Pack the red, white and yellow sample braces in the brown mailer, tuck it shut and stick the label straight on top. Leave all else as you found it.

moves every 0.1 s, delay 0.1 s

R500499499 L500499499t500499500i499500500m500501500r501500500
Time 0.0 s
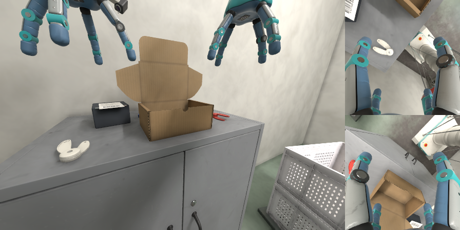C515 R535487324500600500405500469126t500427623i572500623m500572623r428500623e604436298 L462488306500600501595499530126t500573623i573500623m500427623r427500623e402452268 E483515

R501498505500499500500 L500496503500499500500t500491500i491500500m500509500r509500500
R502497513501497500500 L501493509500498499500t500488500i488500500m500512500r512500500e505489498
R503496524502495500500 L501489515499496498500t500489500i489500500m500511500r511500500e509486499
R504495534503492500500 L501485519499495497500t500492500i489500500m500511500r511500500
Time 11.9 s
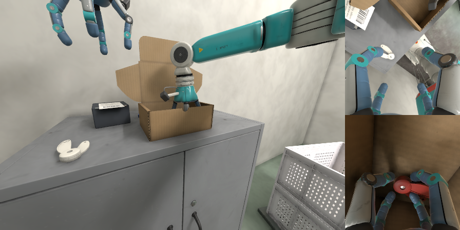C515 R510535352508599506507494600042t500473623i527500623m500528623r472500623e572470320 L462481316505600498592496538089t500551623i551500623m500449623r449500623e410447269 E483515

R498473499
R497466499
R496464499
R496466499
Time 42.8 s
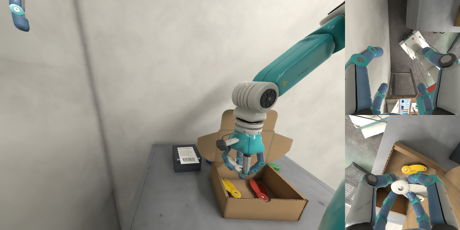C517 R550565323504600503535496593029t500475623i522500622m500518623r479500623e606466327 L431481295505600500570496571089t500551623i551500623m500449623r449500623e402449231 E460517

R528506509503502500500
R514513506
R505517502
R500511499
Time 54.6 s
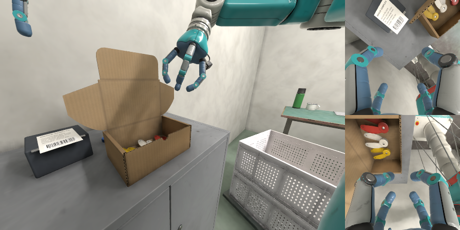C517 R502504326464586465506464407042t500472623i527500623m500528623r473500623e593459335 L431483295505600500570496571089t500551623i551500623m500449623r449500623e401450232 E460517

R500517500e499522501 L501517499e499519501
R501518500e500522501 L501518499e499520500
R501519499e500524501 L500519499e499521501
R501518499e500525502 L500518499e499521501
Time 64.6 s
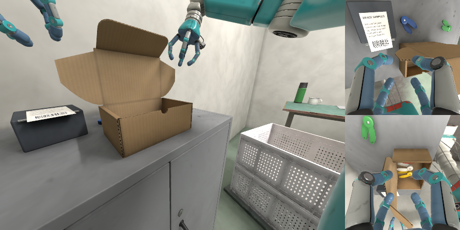C517 R504484368468592475501474403050t500468623i532500623m500532623r468500623e578462341 L437482313522592531497469595050t500532623i531500623m500469623r469500623e399452232 E460517

R491490518
R493501508502500500500
R495509500
R498508497
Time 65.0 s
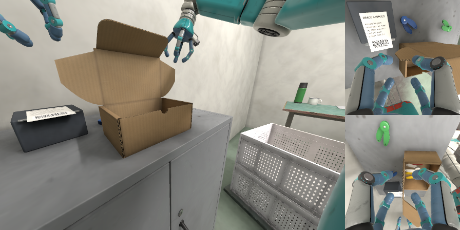C517 R500482374469592478501478403050t500468623i532500623m500532623r468500623e569460343 L437482313522592531497469595050t500532623i531500623m500469623r469500623e399452232 E460517

hold
hold
hold
R500504498t500506500i495500500m500495500r505500500 L503505503t500495500i495500500m500504500r505500500
R499510496501501500500 L504512506500501500500
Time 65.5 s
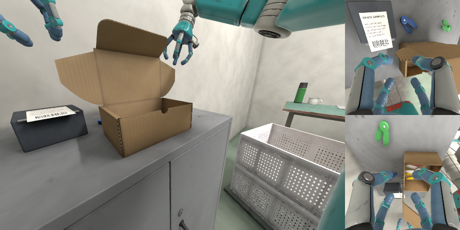C517 R500483374468592479501478402050t500468623i532500623m500532623r468500623e569461343 L437482313522592531497469595050t500532623i531500623m500469623r469500623e399452232 E460517

R498514496t500506500i495500500m500495500r505500500 L505517508t500494500i495500500m500504500
R498515495500501501500t500506500i495500500m500495500r506500500 L505518509501501501500t500494500i494500500m500504500r505500500
R496515495500501501500t500505500i495500500m500495500r505500500 L505517507t500495500i495500500m500504500r505500500
R496514496t500506500i495500500m500495500r506500500 L505515505t500494500i494500500m500504500r505500500
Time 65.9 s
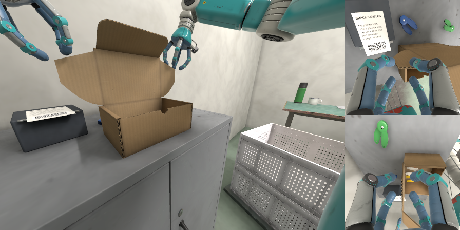C517 R499489373468593480500479402037t500475623i526500623m500526623r474500623e572464343 L439489317522593531499469595039t500525623i526500623m500473623r474500623e401456235 E460517

R497509497t500506500i495500500m500495500r506500500 L503509502t500494500i494500500m500504500r505500500
Rt500506500i495500500m500495500r506500500 Lt500495500i494500500m500504500r505500500
Rt500506500i494500500m500495500r506500500 Lt500494500i494500500m500504500r505500500
Rt500506500i494500500m500495500r506500500 Lt500495500i494500500m500504500r505500500
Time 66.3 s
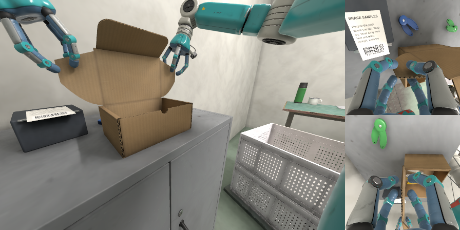C517 R497494372467592480500479402024t500483623i521500623m500521623r480500624e573465344 L440493318522593531499468595027t500518623i519500624m500477623r480500623e401458236 E460517

Rt500506500i494500500m500495500r506500500 Lt500494500i494500500m500504500r505500500
Rt500506500i494500500m500494500r506500500 Lt500494500i494500500m500504500r505500500
Rt500506500i494500500m500494500r506500500 Lt500494500i494500499m500504500r505500500
Rt500506499i494500499m500494499r506500499 Lt500494500i494500499m500505500r505500500
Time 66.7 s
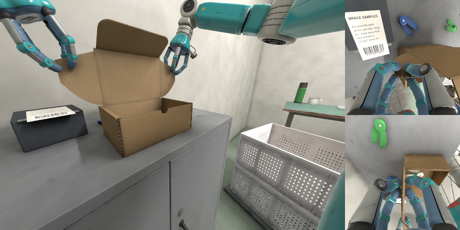C517 R497494372467592480500479402012t500490624i514500624m500515624r487500624e573465344 L440493318522592531499468595016t500511624i513500624m500482623r485500623e401458236 E460517

Rt500502499m500494499r507500499 Lt500494500i494500500m500505500r505500500
R501498498500502500500t500500499i499500499m500499499r506500499 L502498499500499499500t500499499i495500500m500505500r501500500
R504498494497510500500t500502499i498500499m500499499r503500499 L505499496500491496500i494500499m500505500r500500499
R507499490493519500500t500508497i492500496m500493497r507500496 L510500492499481493500i497500499m500505500
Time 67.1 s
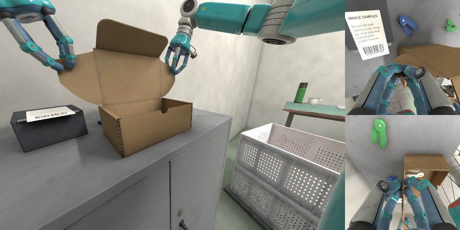C517 R497494371467592480499479402006t500491624i511500624m500511624r491500624e573465343 L440493318522592531498468595007t500507625i508500625m500487623r488500624e401458236 E460517

R509499485490525500500t500512494i486500492m500487493r512500492e524495492 L514499489499475491500t500497499i496500498m500501499r503500499
R508499482489528500500t500514492i483500490m500483490r516500489 L517499490499472489500t500493497i489500494m500506496r510500496
R506499481488529501500i485500491m500483490r515500490 L518499492499471487500t500489494i482500489m500512493r515500492
R503499481486529501500i486500492 L519499495499471487500t500487492i478500485m500514491r517500490
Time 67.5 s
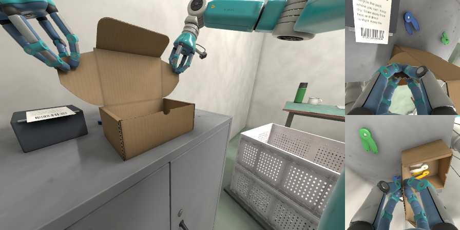C517 R501494366461590481466467412004t500493624i509500622m500510623r493500623e582464341 L445494315522590538462472588004t500507624i508500625m500490623r489500623e398457233 E460517

R500499480485529500500 L520499497499471486500i478500486m500513492
R498500480485528500500 L520500500500471485500i480500488r516500491
R495500480484528501500 L519500502499472484500e504495502
R493500481483527501500 L519500505499472483500
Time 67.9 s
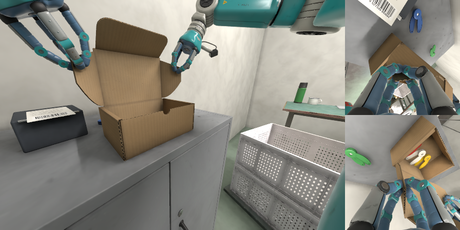C517 R501494359453586482433451443003t500494623i509500623m500510623r493500623e590462337 L452493313522586546424485563003t500506623i508500624m500490622r490500623e397456232 E460517

R491501483483526500500i484500491 L517500507499473483500
R490501484483526500500 L516501508498474483500t500489494m501516491
R489501486483524500500i482500489m500482489 L515501509498475483500
R491502489485520500500 L513502509499479484500i479500487m501518489r519500489
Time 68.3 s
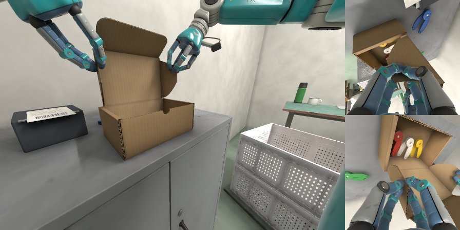C517 R498494352445582483419443488005t500493623i511500624m500512624r492500622e594460334 L459493316521582553404507527005t500506623i508500624m500487624r488500624e400454234 E460517

R497505489492512503500 L512505503503488491500
R504509488499504506500i480500488m500480488r515500493 L512509495506496499500
R508512487503499508500 L513513492507500503500
R508514488505498508500 L512515492508501504500t500490495i479499487m501521488r520499488
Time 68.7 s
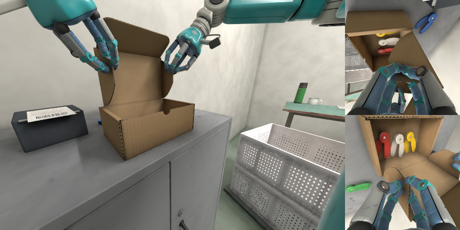C517 R497495348439578488421440511006t500493623i513500625m500513624r492500622e599459331 L463494317517578560402516506007t500506623i508500625m500485625r487500625e402453235 E460517

R508516489505498508500t500512493i479500486m501480487r515500493 L511517492509502504500i480499487m500521487r520499488
R507517489504498508500 L511518492509502504500i480499487r521499487
R506519490504498508500 L510520493508502504500i480498488r521498488e498517505
R506520491505497508500i478501486m501479487r514501494 L509521494508503504500i480498488r521498488e499527508
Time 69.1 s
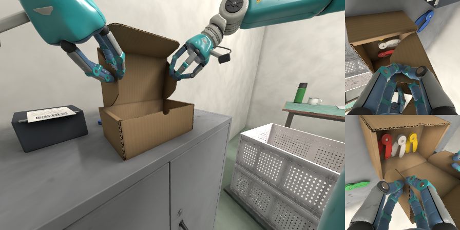C517 R501500344430571496429430503006t500494623i513500625m500513624r492500622e607456324 L467499313508571570400504508008t500506623i507500624m500485625r486500625e403452236 E460517

R505520493507496507500i478501486m501479488r514501494 L507521495507504505500i481498488r521498488e496533507
R504519495508495506500t500511494i478501486m501479488r514501494 L505521495507505507500t500491495i481497488r521497488e497531506
R505520496509495506500i478501486m501479487r514501494 L504521495507506509500i481497488m500522486r521497488e497532505
R504520497510494506500i477501485m502479487r514501494 L503521495507506509500i481497489r521497488e499533505
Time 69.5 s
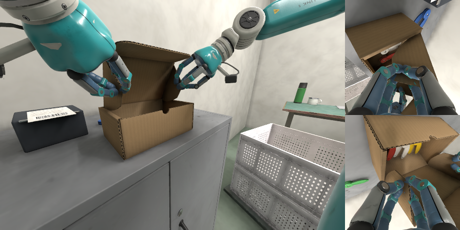C517 R504506341422562504437423490005t500494623i513500625m500513624r491500622e612453317 L470506310501562578401490510008t500506623i507500624m500485625r486500624e404461239 E460517

R503520498510494505500i477501485m502479487r514501494 L502521496506505509500i482497489r521497488e499532503
R502518499509495504500t501510494i477502485m502479487r514502494 L502519497504505508500i482496489m499523486r521496488e499529502
R500512499505497502500t501510494i477502485m502479487r514502494 L501513498502504504500i482496489m499523486r521496488e496522499
Rt501510494i477502485m502479487r514502494 Lt500491496i482496489m499523486r521496488e496511498
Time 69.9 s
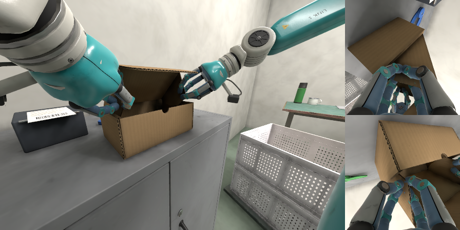C517 R506513341416554510446421473005t500494623i513500625m500513624r491500623e613453315 L470512307495554584405472513008t500506623i507500624m500485625r487500624e405472242 E460517

Rt501510494i477502485m502479487r514502493 Li482496489m499523485r521496488
Rt501510494i477502485m502479487r514502493 Li482496489m499523485r521496488
Rt501510494i477502485m502479487r514502493 Li482496489m499523485r521496488
R500500501500500500500t501510494i477502484m502479487r513502493 L500500501500500500500t500492496i482496489m499523485r521496488
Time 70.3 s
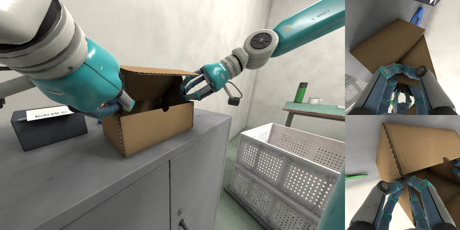C517 R507513341416553511446421471005t500494623i513500625m500513624r491500623e614452315 L471512307495553585406470513008t500506623i507500624m500485625r486500624e405473242 E460517

Rt501510495i477502485m502479487r513503494 Li482495490m499523485r521496488
Rt501510495i477503485m502478487r513503494 Li482495490m499523485r521495488
Rt501510495i477503485m502478487r512503494 Lt500488493i483496490m499523485r520496488
Rt501509495i477503485m502478487r512503494 Lt500490494i483495490m498523485r521496488
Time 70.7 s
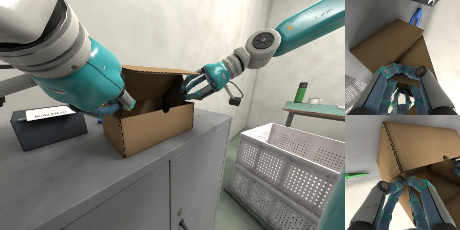C517 R508513341416553513446421471006t500494623i512500625m500513624r492500623e614452314 L471512307493553585406468512008t500506623i507500624m500485625r486500624e406473243 E460517

R500499500500500500500t501509495i477503485m502478487r512503494 L500499500500500500500i484495490m498523485r521495488
Rt501509495i477503484m502478487r512503494 Li484495491m498523485r521495488
Rt501509495i477503484m503478486r512503494 Lt500489493i484496491m498523485r520496488
Rt501509495i477503484m503478486r512503494 Lt500491495i485500492
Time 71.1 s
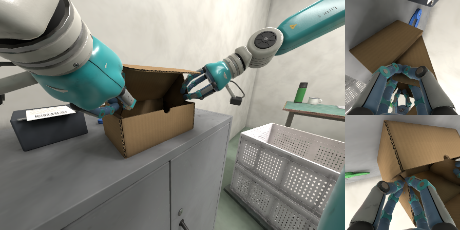C517 R508512341416553514446422470006t500494623i512500625m500513624r492500623e614451313 L471512307492553584406467511007t500506623i507500624m500486624r486500624e407472243 E460517

Rt501508496i479502486m502480488r510503495 Lt500492496i487500493m500521487r519500490
Rt500504499i490501495m501490496r505501498 Lt500497498i494500497m500510495r509500496
Rt500499500i501500500m500501500r499500500 Lt500501500i501500500m500499500r500500501
Rt500498500i502500500m500502500r498500500 Lt500503500i503500500m500498500r499500500
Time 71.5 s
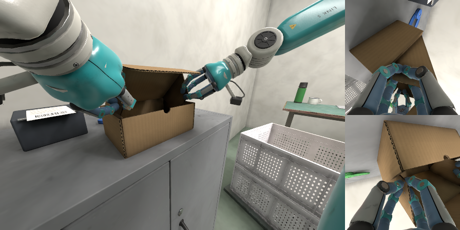C517 R508512341416553514446422470006t500494623i512500625m500514624r492500623e614451313 L471512307492553584406468511007t500506623i507500624m500486624r486500624e407472243 E460517

Rt500496500i503500499m500503499r496500500 Lt500504500i504500501m500497500r497500500
Rt500496500i503500499m500503499r496500500 Lt500505500i505500500m500496500r497500499
Rt500488500i508500499m500508499r491500500 Lt500512500i512500499m500492499r492500498
Rt500481499i511500499m500512499r486500500 Lt500518500i521500498m500485499r484500498
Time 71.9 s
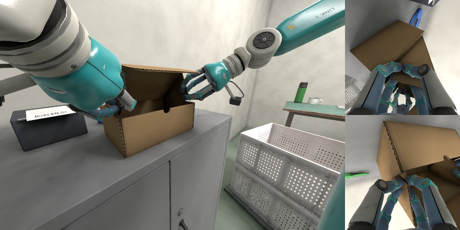C517 R508513341416553513446421471013t500491623i515500624m500517624r489500623e614451313 L471512307493553584406468512014t500510623i511500624m500483625r483500625e406473243 E460517

Rt500486500i509500499m500507500r487500500 Lt500527499i525500499m500479499r479500499
Ri505500500m500503500r491500500 Lt500527500i531500500m500475500r475500500
Rt500492502r497500500 Li532500500m500482499r482500500
Rt500492503 Li532500499m500491499r491500500
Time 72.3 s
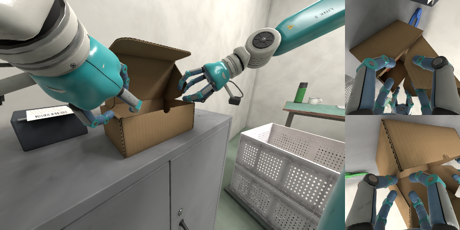C517 R507512341416552513446421470032t500479621i525500623m500525623r476500623e614452314 L471511307493552585406468512061t500537623i527500621m500463624r464500623e406473243 E460517

Rt500491503 Li509500500
Rt500490504 Li497500501
Rt500489504 Li492500502
R499502500498499499500t500489504i499500499 L500499500500501499500
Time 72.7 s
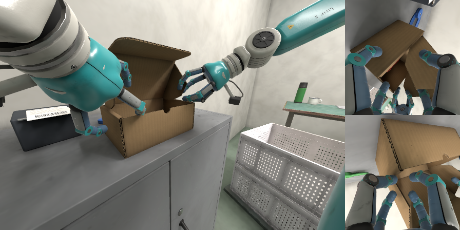C517 R507512341416552513446421470033t500479621i525500624m500525623r475500623e614451314 L471512307493553585406469512078t500546623i551500622m500454623r455500623e406473243 E460517

R497502499496497499500t500488504 L499500500499503497500e492510495
R497501499497497499500 L498499500499503497500
R498499500t500487504 L498497500e494510496
R500498500t500487504 L499494499e497506498
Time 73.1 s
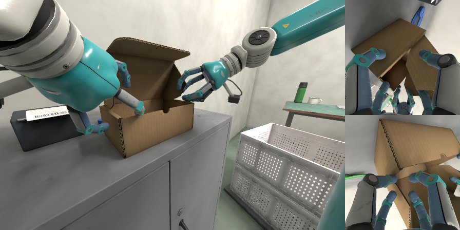C517 R507512341416554509446421471034t500478622i524500623m500525623r475500623e614453314 L470512307497554584405472515078t500546623i546500623m500454623r455500623e403476241 E460517

R501497500499500500500 L500494498499500499500
R504497498497500497500t500489503 L503494495497500497500
R508498495494500494500 L506495492494500495500
R512497491492500492500t500492501 L509495489492499493500
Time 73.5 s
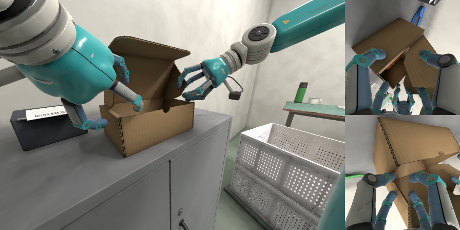C517 R507510340417555507445421473039t500473624i524500623m500525623r475500623e614452313 L471510306499556583405474516078t500546623i546500623m500454623r455500623e403477240 E460517

R513496488491500491500t500497500 L510495487490500491500
R513496488490500491500t500499500 L511496487490500491500
R511495489490500492500t500504499 L510495488491500491500
R512492496493500494500t500507498 L503493487494500494500
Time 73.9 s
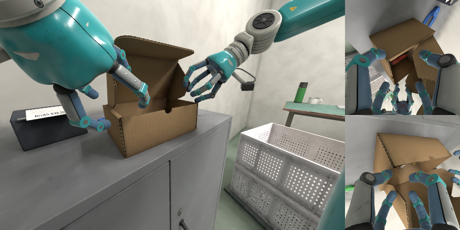C517 R512510336425566499435426483044t500467625i524500623m500525623r475500623e616449310 L475509301506566575402488518078t500546623i546500623m500454623r455500623e403477240 E460517

R514489504t500506498 L493489485497500498500e488493491
R516488510t500504499 L487487483e486489488
R518487512 L486485483500501500500e483490485
R511486516502496500500 L484482491499506499500
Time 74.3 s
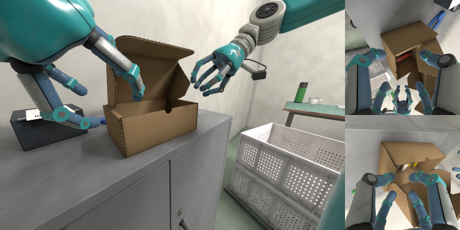C517 R518506337429570495431429488037t500474623i524500623m500525623r475500623e618447306 L473505294510570571402494519078t500546623i546500623m500454623r455500623e399474237 E460517

R500487520504490501500 L481478501498512498500
R487488527506483505500 L476471513497519496500
R478487535508478509500 L474463522497525494500
R469488539511475512500 L477460528499528492500
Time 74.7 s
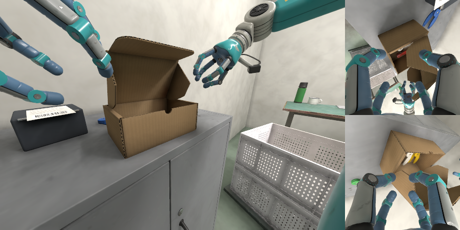C517 R519500346427568488436427474037t500475623i524500623m500525623r475500623e616450311 L465496294524571566407498536079t500546623i546500623m500454623r455500623e389471227 E460517

R462489540513472515500 L482461531502530490500
R454493535516470512500e449526550 L490468532507532489500
R447497526520470506500e439521545 L498476532511532487500
R442499513522471498500e432513537 L505482530515531486500
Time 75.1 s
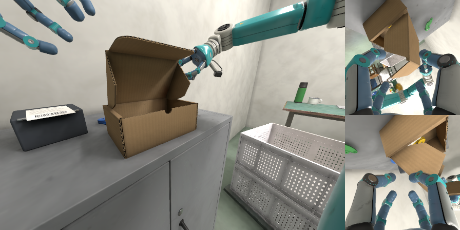C517 R502496361425558469469426440037t500475623i524500623m500525623r475500623e599461332 L458480306559564549431508572079t500546623i546500623m500454623r455500623e388475226 E460517

R440503500521475488500e427502527 L509488529519529486500
R442506489519480481500 L511492525520526486500
R443507481516483476500 L510495521519523487500
R446508477512485474500 L510500516514516490500
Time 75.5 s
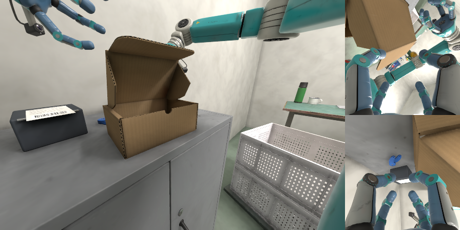C517 R477499362448577463490451413036t500475623i524500623m500525623r475500623e567463344 L461474319588538529470497595079t500546623i546500623m500454623r455500623e402485239 E460517

R448510474509486475500 L512506511508509495500
R457513473506487480500 L513509508504503498500
R469517476503489486500 L514510507
R482521481501493493500 L511508506
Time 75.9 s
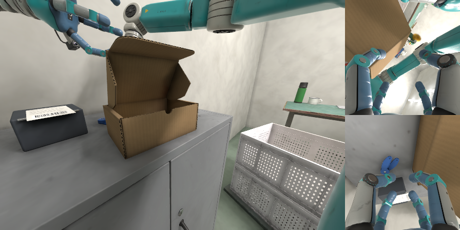C517 R456504352487594468496467406036t500475623i524500623m500525623r475500623e530460340 L466476324595525518485485598079t500546623i546500623m500454623r455500623e413486246 E460517

R490525483500497498500
R495524485500499500500 L501500500
R496521487
R497512491
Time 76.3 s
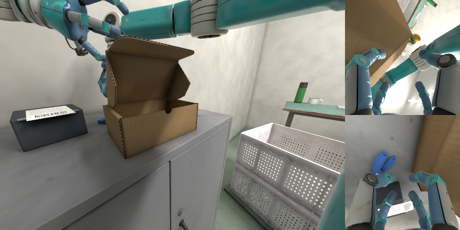C517 R451515344496595468500468405036t500475623i524500623m500525623r475500623e521465337 L469478326595525519485485598079t500546623i546500623m500454623r455500623e415487247 E460517

R499504496
R501499499 L501498499
hold
Rt500501500m500499500r501500500
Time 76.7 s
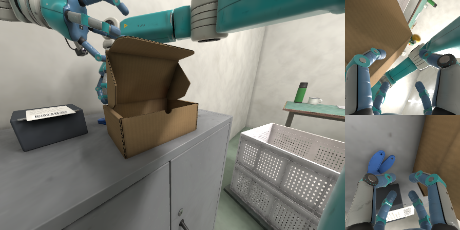C517 R450519342496595468500468405036t500475623i524500623m500525623r475500623e522466337 L469478326595525519485485598079t500546623i546500623m500454623r455500623e415487247 E460517

R503500498500501500500t500505500i496500500m500495500r505500500 L504499497503502503500
R507501495500502500500 L508500493508506508500
R510502493500502500500t500505500i496500500m500495500r505500500 L513501490512509512500
R511502493500502500500t500505500i496500500m500494500r505500500 L515502488514510514500
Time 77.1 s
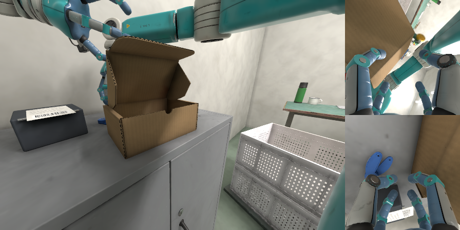C517 R452519341495595468498468405028t500479623i521500623m500521623r479500623e524466338 L471479324594531516492476597079t500546623i546500623m500454623r455500623e415486247 E460517

R509503494500502500500t500505500i496500500m500495500r505500500 L515503487516509515500
R507502495500502500500t500505500i496500500m500494500r505500500 L514504487515506514500
R506501495t500505500i496500500m500494500r506500500 L513506486515502513500
R505500496t500505500i496500500m500494500r506500500 L512508485516498513500e483511489
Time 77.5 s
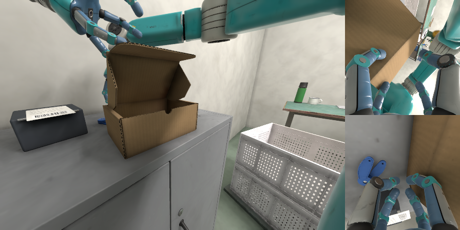C517 R455521339494595468496468405017t500485623i517500623m500515624r484500623e529466340 L477481319587548515509455589078t500546623i546500623m500455623r455500623e414484247 E460517

R505500496t500505500i496500500m500494500r506500500 L511510485517496512500
R505500496t500505500i496500501m500494500r506500500 L510510486517496511500
R504500498t500505500i496500501m500494500r506500500 L508510488517497512500m500498501
Rt500505500i496500500m500493499r506500499 L507510490517498513500
